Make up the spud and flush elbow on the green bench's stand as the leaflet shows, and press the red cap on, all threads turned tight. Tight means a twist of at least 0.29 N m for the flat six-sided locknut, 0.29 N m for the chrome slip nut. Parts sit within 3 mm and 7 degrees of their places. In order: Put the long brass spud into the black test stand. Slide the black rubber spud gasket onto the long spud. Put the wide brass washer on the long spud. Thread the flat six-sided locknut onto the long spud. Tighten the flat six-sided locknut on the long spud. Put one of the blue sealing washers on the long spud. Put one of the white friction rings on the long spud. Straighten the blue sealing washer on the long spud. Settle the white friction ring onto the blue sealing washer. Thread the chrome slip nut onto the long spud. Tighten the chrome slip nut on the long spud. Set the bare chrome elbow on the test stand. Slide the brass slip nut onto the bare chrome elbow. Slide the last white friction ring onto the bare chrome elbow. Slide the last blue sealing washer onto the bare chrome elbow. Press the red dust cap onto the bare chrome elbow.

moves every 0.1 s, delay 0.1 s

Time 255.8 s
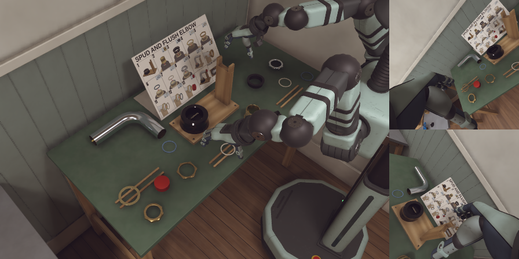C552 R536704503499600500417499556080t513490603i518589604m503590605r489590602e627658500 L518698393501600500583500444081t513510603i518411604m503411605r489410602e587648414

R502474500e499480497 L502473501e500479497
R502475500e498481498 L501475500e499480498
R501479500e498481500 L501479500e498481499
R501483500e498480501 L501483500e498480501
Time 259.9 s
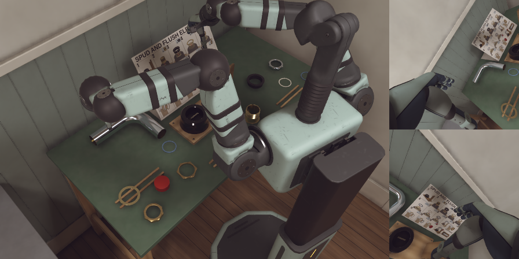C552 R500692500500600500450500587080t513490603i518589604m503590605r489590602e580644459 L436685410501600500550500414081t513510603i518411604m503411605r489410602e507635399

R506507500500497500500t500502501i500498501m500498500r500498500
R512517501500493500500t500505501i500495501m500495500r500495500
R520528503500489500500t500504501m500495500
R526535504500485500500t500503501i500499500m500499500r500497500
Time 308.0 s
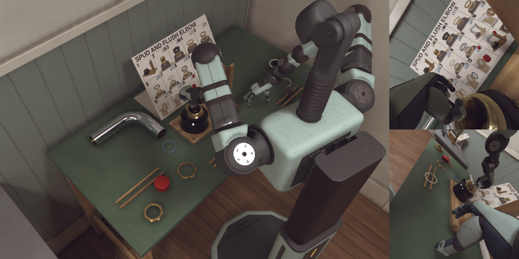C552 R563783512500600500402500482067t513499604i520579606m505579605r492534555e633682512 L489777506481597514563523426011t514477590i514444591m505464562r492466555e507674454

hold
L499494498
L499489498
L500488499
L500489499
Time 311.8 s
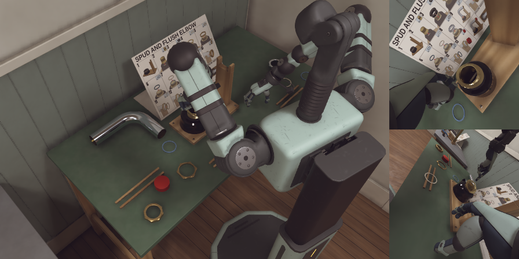C552 R563782512500600500402500482067t513499604i520579606m505579605r492534555e633682512 L494770485517596480562474426000t527434579i524410604m505466554r492469549e492660436

L499505500
L498509501
L499509501
L500508501
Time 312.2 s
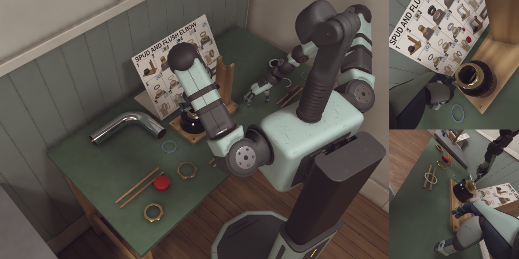C552 R563782512500600500402500482067t513499604i520579606m505579605r492534555e633682512 L493772486517596479562473426000t527434579i524410604m505466554r492469549e491661437

L500507500i500498499
L500506499i501497498
L500503498
L500499498
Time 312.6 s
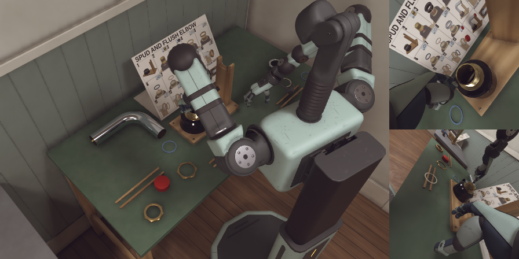C552 R563782512500600500402500482067t513499604i520579606m505579605r492534555e633682512 L493775486517596479562474426000t527434579i524411604m505466554r492469549e491664439

L500493499i500497498
L500488499
L500486498
L500487498
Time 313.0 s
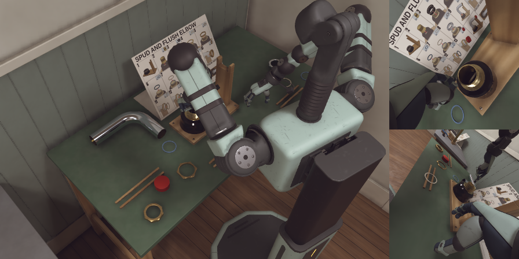C552 R563782512500600500402500482067t513499604i520579606m505579605r492534555e633682512 L493772486517596480562474426000t527434579i524411604m505466554r492469549e491662438

L500492499
hold
hold
hold
hold
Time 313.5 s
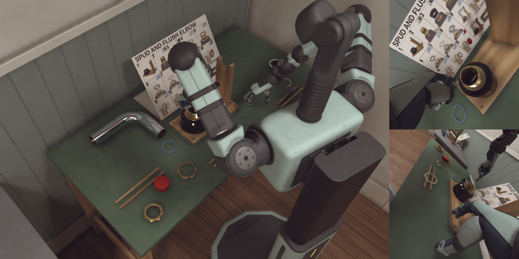C552 R563782512500600500402500482067t513499604i520579606m505579605r492534555e633682512 L494769486517596480562474426000t527434579i524411604m505466554r492469549e492660436

L499499491502507500500
L499498483503515500500
L498498474505524499500
L497499468506531499500
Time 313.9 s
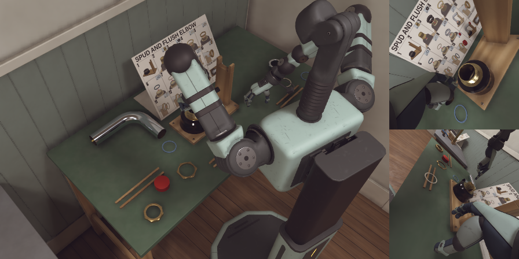C552 R563783512500600500402500482067t513499604i520579606m505579605r492534555e633682512 L493769482514597480550476417000t527434579i524411604m505466554r492469549e489659433

L497505464506534499500e460509459
L497513464506535499500
L497522464507535499500
L497528464507535500500
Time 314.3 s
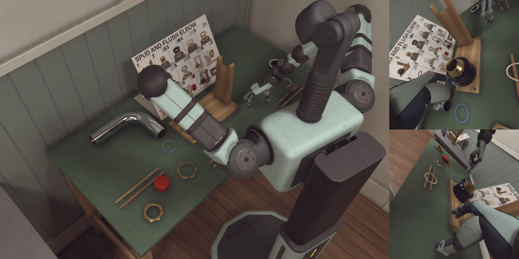C552 R563782512500600500402500482067t513499604i520579606m505579605r492534555e633682512 L492773467506599485502485401000t527434579i524411604m505466554r492469549e473662416

L497531464507536500500
L498531465506536500500
L497530465506535500500
L498528467506532500500
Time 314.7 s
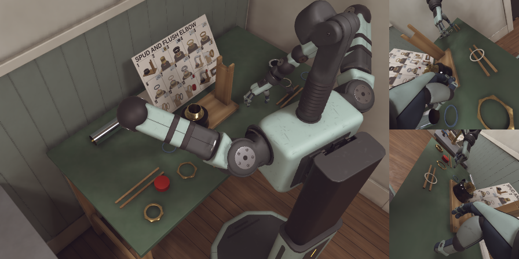C552 R562782512500600500402500482067t513499604i520579606m505579605r492534555e633682512 L490788450500600494446495416000t527434579i524411604m505466554r492469549e459678401

L498523474505526499500
L499515482504518500500
L500507491502509500500
hold
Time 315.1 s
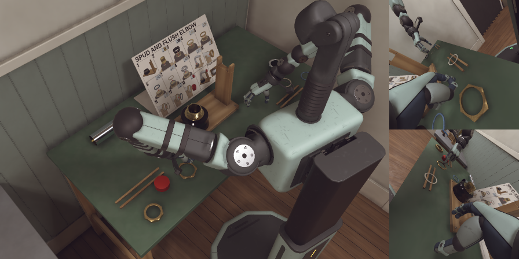C552 R562782512500600500402500482067t513499604i520579606m505579605r492534555e633682512 L490795442500600500425500434000t527434579i524411604m505466554r492469549e457684400

hold
L501499499
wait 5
L501500500
hold
L501499500
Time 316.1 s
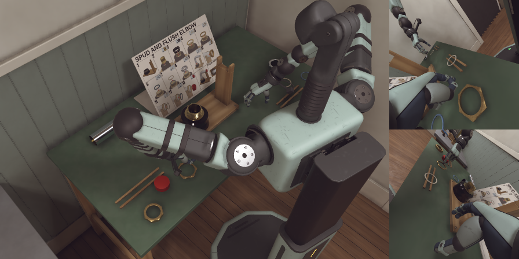C552 R562782512500600500402500482067t513499604i520579606m505579605r492534555e633682512 L490795442500600500425500434000t527434579i524411604m505466554r492469549e457684400

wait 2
Li501495497
Lt500506507i500495498m500501504
Lt498523520i499498499m500501518r500499501
Lt492554526i497501500m500478544r500499503
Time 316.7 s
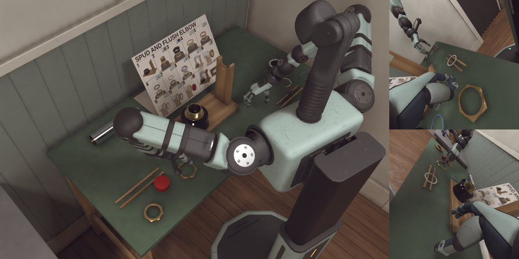C552 R562782512500600500402500482067t513499604i520579606m505579605r492534555e633682512 L490795442500600500425500434000t528437583i524409603m505467556r492469549e457684400

Lt489563518i497502501m500450546r500499504
Lt488552506m501451531r500499504
Lt491531497m501466508r500498503
Lm501483500r500499502
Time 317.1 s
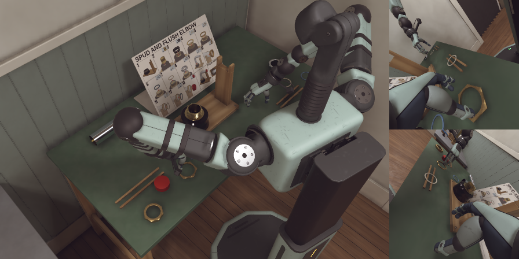C552 R562782512500600500402500482067t513499604i520579606m505579605r492534555e633682512 L490795442500600500425500434072t516501606i520411604m505422606r492467554e457684400

Lt498506498
hold
L501503499500499500500t500501500i500501500m500499500
L501509497500496501500
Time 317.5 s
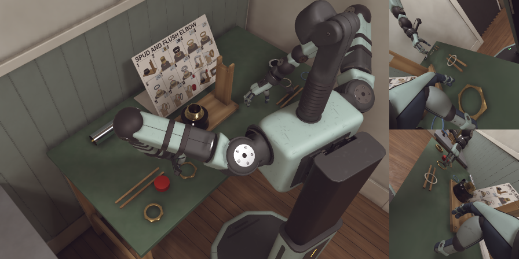C552 R562782512500600500402500482067t513499604i520579606m505579605r492534555e633682512 L490795442500600500425500434081t513510603i520411604m506411606r492466555e457684400

L501514496500495501500t500499500
L502514496500496500500
L501513498500497500500e496515498
L501511499e498513502
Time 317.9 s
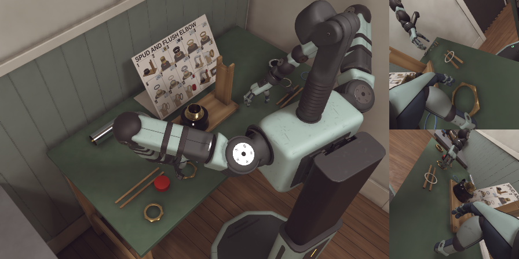C552 R562782512500600500402500482067t513499604i520579606m505579605r492534555e633682512 L490801441500600500429500429081t513509603i520412604m506411606r492466555e456689401

L501508499e499508504
hold
hold
hold
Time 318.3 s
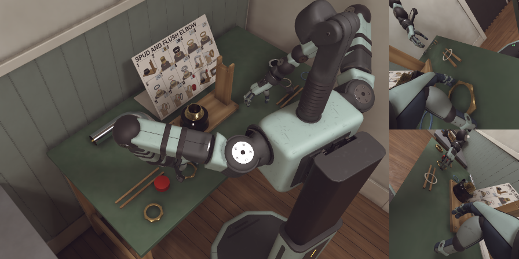C552 R562782512500600500402500482067t513499604i520579606m505579605r492534555e633682512 L490804441500600500430499429081t513509603i520412604m506411606r492466555e455692401

L500501499
L500502499
hold
hold
Lt500494501i500504501m500501500
